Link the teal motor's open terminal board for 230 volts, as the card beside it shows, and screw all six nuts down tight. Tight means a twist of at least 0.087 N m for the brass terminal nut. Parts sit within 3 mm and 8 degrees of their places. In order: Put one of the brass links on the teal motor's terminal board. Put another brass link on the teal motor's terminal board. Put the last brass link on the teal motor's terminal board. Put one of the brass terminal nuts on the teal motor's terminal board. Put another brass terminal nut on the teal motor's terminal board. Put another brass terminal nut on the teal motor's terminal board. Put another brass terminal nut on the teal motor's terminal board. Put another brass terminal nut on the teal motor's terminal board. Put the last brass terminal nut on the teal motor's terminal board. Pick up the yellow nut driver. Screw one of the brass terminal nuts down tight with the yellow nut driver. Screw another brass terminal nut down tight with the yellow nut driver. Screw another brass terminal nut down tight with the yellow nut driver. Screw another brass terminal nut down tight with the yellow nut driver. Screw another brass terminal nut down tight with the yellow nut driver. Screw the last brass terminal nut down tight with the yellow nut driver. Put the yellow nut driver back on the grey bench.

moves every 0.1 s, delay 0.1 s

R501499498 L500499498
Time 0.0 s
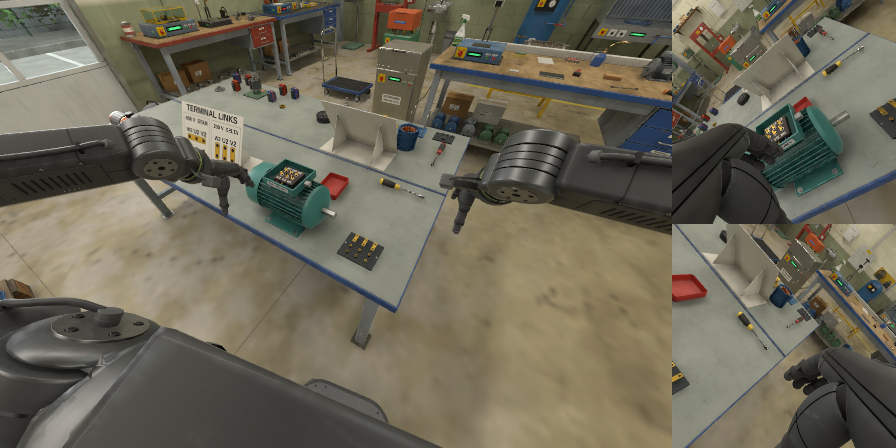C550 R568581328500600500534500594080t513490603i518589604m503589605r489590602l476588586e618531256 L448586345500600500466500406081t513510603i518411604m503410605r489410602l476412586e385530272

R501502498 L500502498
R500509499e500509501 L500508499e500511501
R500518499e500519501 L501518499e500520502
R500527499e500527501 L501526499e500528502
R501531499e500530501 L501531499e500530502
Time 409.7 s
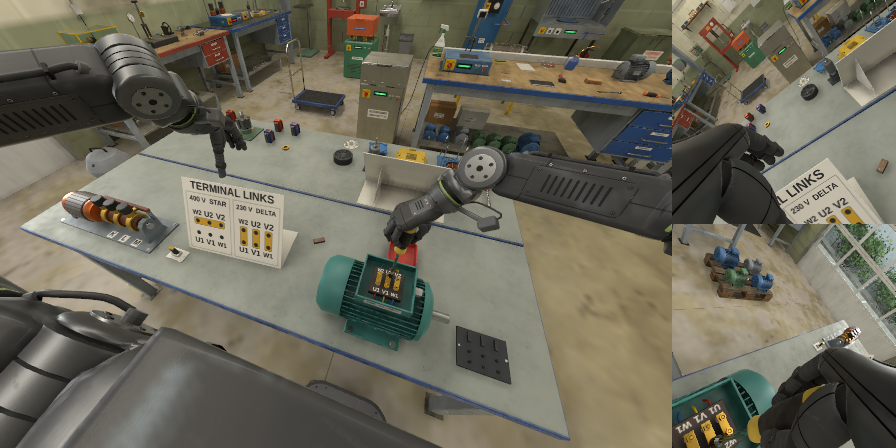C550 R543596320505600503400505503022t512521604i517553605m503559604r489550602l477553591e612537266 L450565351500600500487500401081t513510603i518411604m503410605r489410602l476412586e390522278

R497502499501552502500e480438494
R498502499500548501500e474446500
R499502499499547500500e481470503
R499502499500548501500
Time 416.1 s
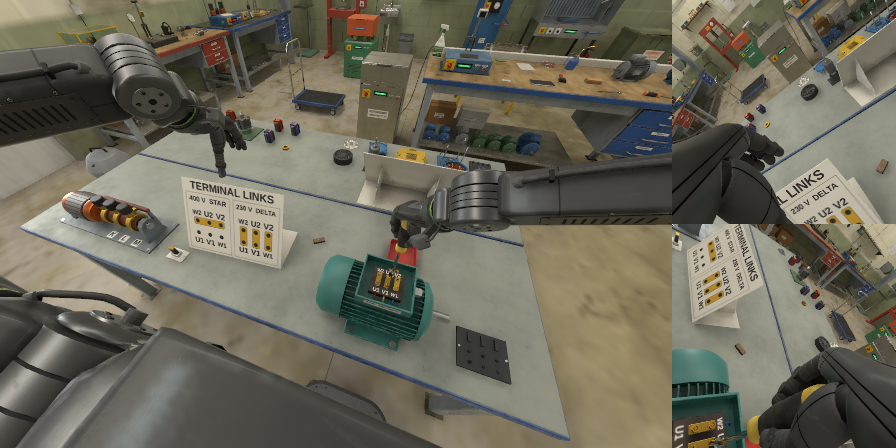C550 R541593320506600497450505586022t512521604i517553605m503559605r489550601l477553591e606514263 L450565351500600500487500401081t513510603i518411604m503410605r489410602l476412586e390522278

R503498499501447502500
R505499497500443502500
R505499497499438501500
R504498497499435501500e488536523
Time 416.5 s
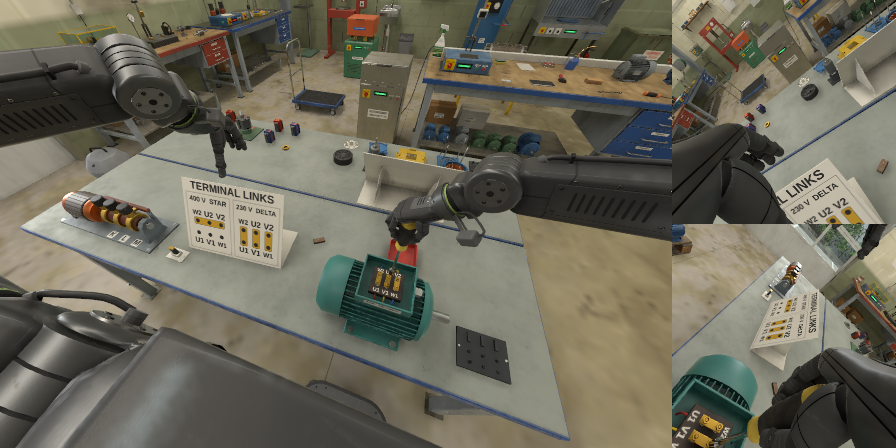C550 R542593320506600501409504540022t512521604i517553605m503559605r489550601l477553591e614530262 L450565351500600500487500401081t513510603i518411604m503410605r489410602l476412586e390522278

R502498498499438502500e478523528
R500498498500456502500
R500498498500476501500
hold
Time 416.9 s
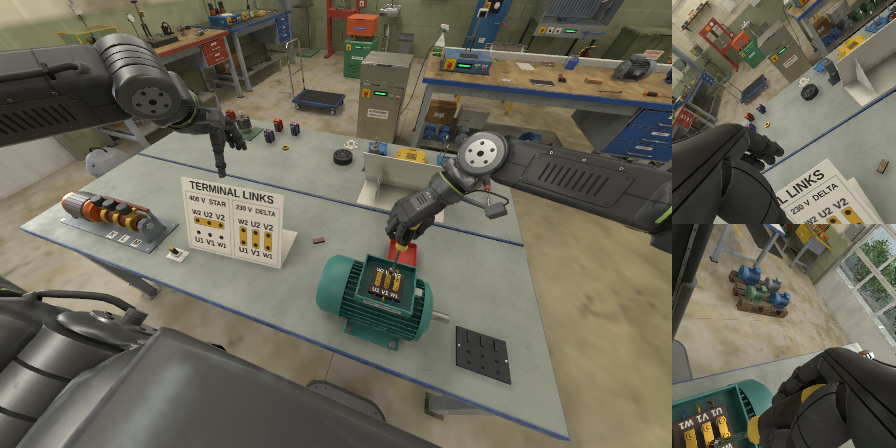C550 R543593319502600504404503472022t512521604i517553605m503559605r489550601l477553591e609540269 L450565351500600500487500401081t513510603i518411604m503410605r489410602l476412586e390522277

hold
hold
R501507498
R500513498499501501500
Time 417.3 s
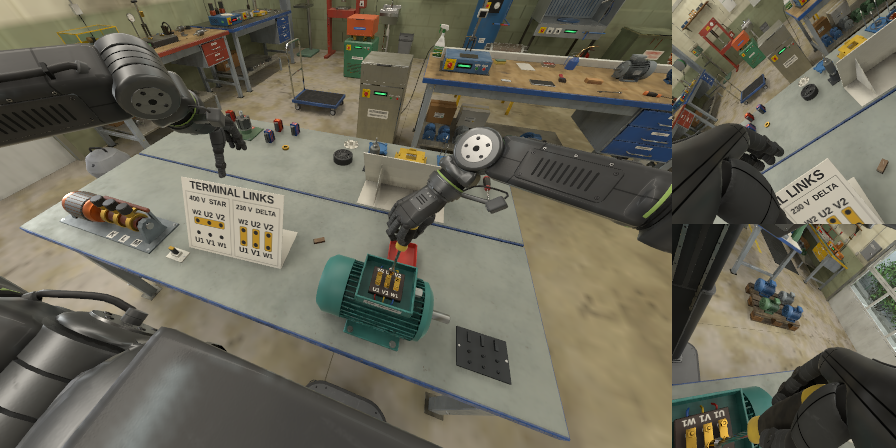C550 R543592319502600504406503465022t512521604i517553605m503559605r489550601l477553591e608540270 L450565351500600500487500401081t513510603i518411604m503410605r489410602l476412586e390522278

R500514498
R500510498500504500500
R500505498500521500500e509496491
R499502498501542499500e517486481
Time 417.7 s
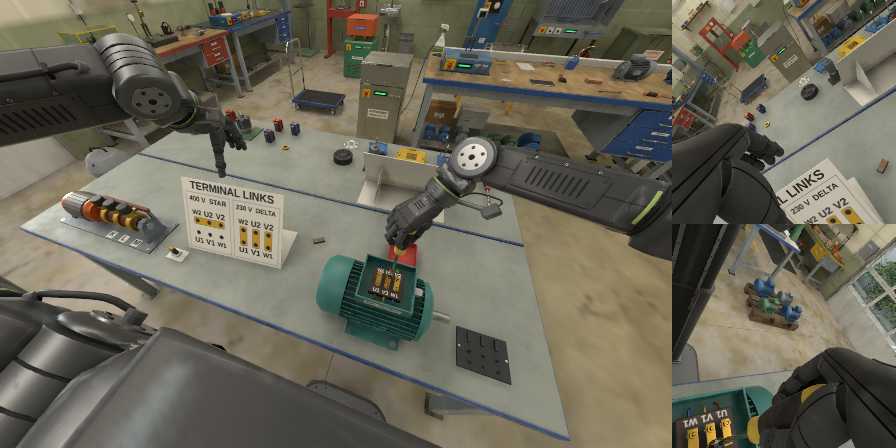C550 R543596319501600503406502466022t512521604i517553605m503559605r489550601l477553591e608542270 L450565351500600500487500401081t513510603i518411604m503410605r489410602l476412586e390522278

R498502498500558500500e518473476
R498502498501564501500
R498502499501560501500
R498502499500555501500
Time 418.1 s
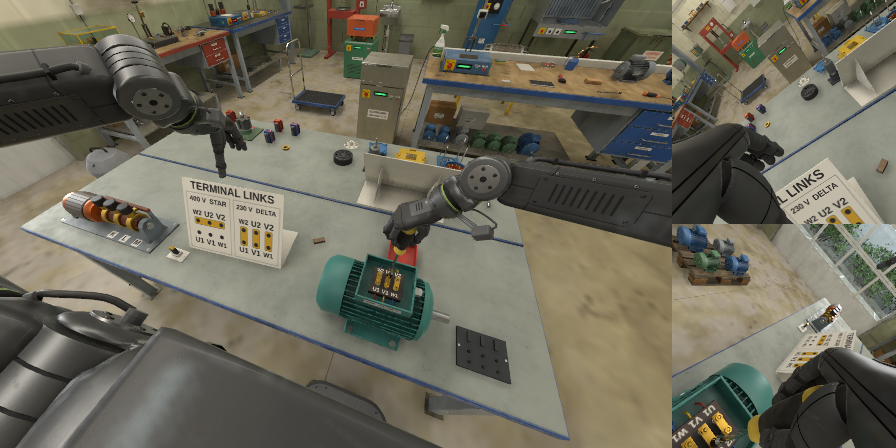C550 R542597320505600502401504513022t512521604i517553605m503559604r489550601l477553591e613534264 L450565351500600500487500401081t513510603i518411604m503410605r489410602l476412586e390522278

R498502499500551501500e490471499
R498502499500553501500e494494504
R498502501501557501500t503528490i500485494
R499502503502562501500
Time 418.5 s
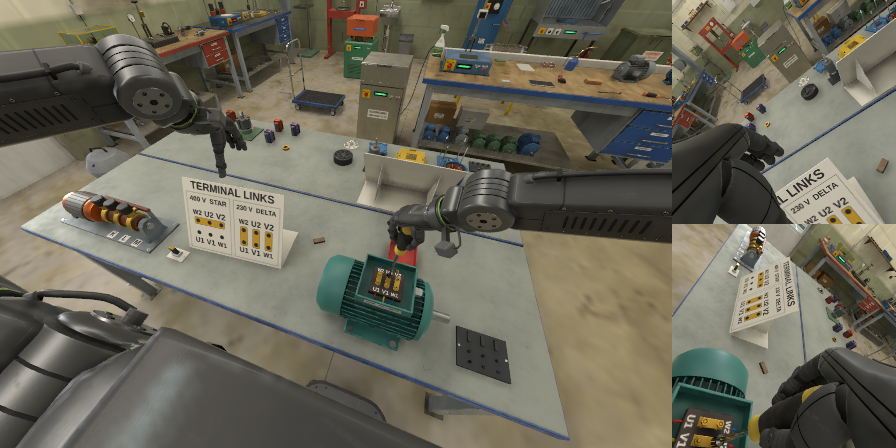C550 R541597320505600499435504576022t512521604i517553605m503559604r489550601l477553591e611523263 L450565352500600500487500401081t513510603i518411604m503410605r489410602l476412586e390522278

R500502503502565500500e472501528
R500501503501566500500e458489532
R499501503501567500500e442470531
R500501503501567499500e431463527
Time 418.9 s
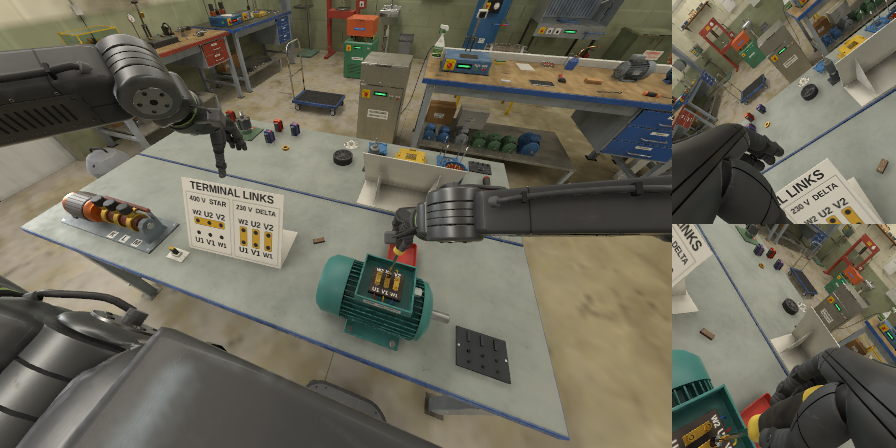C550 R540597321502600496504504600021t513521604i519552605m503559604r489549601l477553591e603523270 L450565352500600500487500401081t513510603i518411604m503410605r489410602l476412586e389522278

R502500502501562498500e436471522
R503493500501543498500
R502488499501517499500
R502488497500483500500
